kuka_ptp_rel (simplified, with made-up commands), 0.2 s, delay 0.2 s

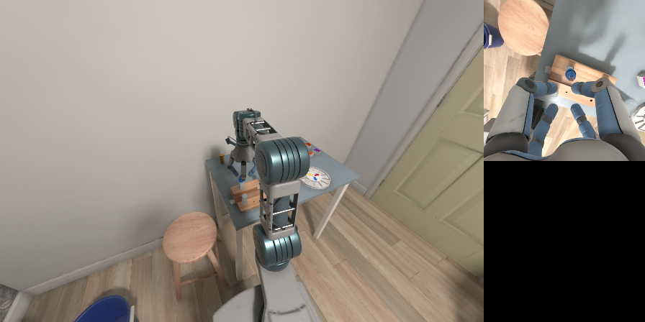R joints 8 -8 3 99 0 78 105, 563 -27 172, 0 0 -100, -28 -96 0, 42, tips 0 -30 158, 30 0 158, 0 31 157, -31 0 157. Torso joints 497. Base. Camera 23 139 671, 77 -22 -60, -28 -96 0

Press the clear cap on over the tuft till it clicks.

PTP_REL {A1 2.48, A2 -4.40, A3 -1.82, A4 6.52, A5 0.35, A6 -5.09, A7 -17.08}
GRIP(42.4)
